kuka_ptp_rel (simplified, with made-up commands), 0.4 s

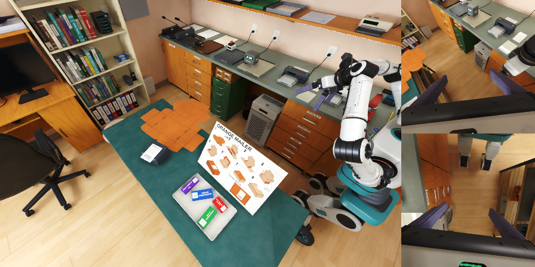R joints 132 12 -103 75 -49 98 -120, 439 -39 223, 0 0 -100, 0 100 0, 128. L joints 149 40 -100 90 -64 83 30, 483 146 387, 59 -27 -77, -41 -91 0, 128. Torso joints 258. Base. Camera 206 1031 920, 53 -36 -77, -57 -82 -2

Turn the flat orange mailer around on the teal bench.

R: PTP_REL {A1 -0.03, A2 -0.10, A3 -0.01, A4 -0.12, A5 -0.01, A6 0.02, A7 -0.03}
L: PTP_REL {A1 -0.04, A2 0.06, A3 -0.02, A4 -0.01, A5 -0.01, A6 -0.02, A7 -0.06}
SET_base({forward 107.3, left 9.7, turn_left 10.31})
